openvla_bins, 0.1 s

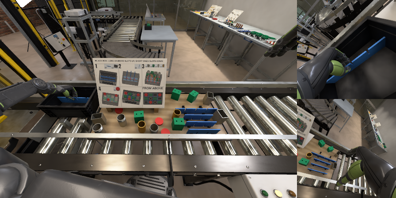R 355 -96 256, 0 68 73, 18 -72 67, 96, tips 15 -12 123, 21 106 124, 4 106 125, -13 107 122, -28 104 102. L -534 -9 710, 2 68 74, -14 73 -67, 0, tips 15 -38 125, 24 -55 125, 6 -53 125, -10 -43 56, -22 -41 51. Base. Head 10 47. Camera 558, 0 -68 -73

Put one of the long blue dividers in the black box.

128 128 128 128 128 128 255 128 128 128 128 128 128 128 128 128 128 128 128 128 128 128 128 128 129 127 127 127 0 128 128 128 128 128 128 128 128 128 128 128 128 128 128 128 128 128 128 128 128
